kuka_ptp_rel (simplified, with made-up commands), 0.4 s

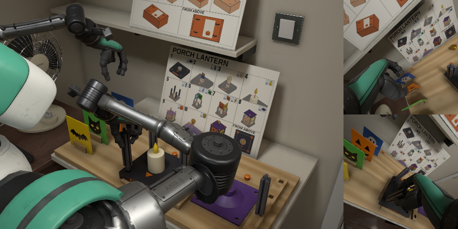R joints 93 15 -83 110 -130 100 -89, 445 69 988, 1 1 -100, 100 -4 1, 15, tips 15 30 125, 24 60 126, 6 61 125, -10 42 56, -22 42 51. L joints 127 55 -104 100 82 -71 45, 574 228 1106, 0 1 -100, -100 2 0, 40, tips 15 -19 124, 24 -74 125, 7 -74 125, -10 -41 66, -21 -39 59. Torso joints 242. Base. Camera -119 -508 1556, 69 51 -52, 59 -81 0

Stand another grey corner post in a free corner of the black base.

R: PTP_REL {A1 -0.23, A2 -0.28, A3 -0.52, A4 -0.35, A5 -0.46, A6 0.09, A7 0.73}
R: GRIP(0.2)
L: GRIP(40.0)
